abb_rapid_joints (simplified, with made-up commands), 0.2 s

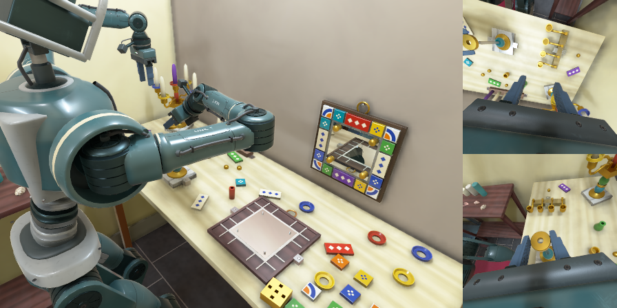R joints 90 18 -94 96 -61 44 -41, 393 136 238, -20 73 -65, 97 26 0, 39. L joints -25 127 31 103 123 -83 29, 420 340 336, 0 0 -100, 0 100 0, 55. Torso joints 404. Base. Camera -93 -714 707, 57 63 -53, 74 -67 1
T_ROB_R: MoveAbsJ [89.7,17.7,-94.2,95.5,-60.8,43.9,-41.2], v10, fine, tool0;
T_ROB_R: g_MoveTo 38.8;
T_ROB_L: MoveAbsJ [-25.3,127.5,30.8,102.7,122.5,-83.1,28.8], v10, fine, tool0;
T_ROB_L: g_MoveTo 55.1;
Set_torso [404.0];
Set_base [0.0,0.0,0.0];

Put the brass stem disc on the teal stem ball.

T_ROB_R: MoveAbsJ [88.9,17.7,-94.6,95.4,-61.2,43.4,-41.6], v40, fine, tool0;
T_ROB_R: g_MoveTo 33.2;
T_ROB_L: MoveAbsJ [-25.3,127.4,30.8,102.7,122.5,-83.1,28.8], v10, fine, tool0;
